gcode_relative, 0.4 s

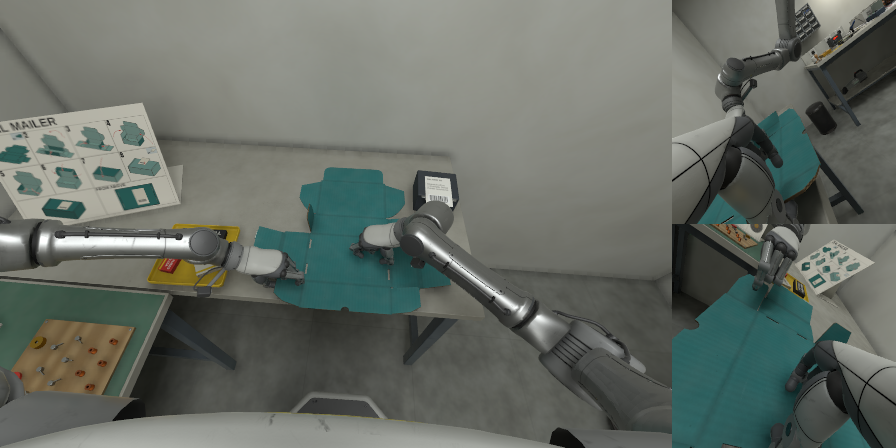R 529 -70 6, 0 1 -100, 27 96 1, 26, tips 15 21 122, 17 80 123, 7 47 80, -11 43 71. L 429 143 32, 2 -34 -94, -5 94 -34, 27, tips 15 -21 122, 17 -80 124, 7 -47 80, -11 -44 71. Base. Head 3 53. Camera 126 5 709, 59 3 -80, 6 -100 0

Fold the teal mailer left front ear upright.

T1 G91 G1 X0.0 Y0.0 Z0.0 A0.0 B0.0 C0.0 S31.5
T2 G91 G1 X-1.1 Y-20.5 Z22.1 A-4.5 B-0.4 C0.0 S26.1
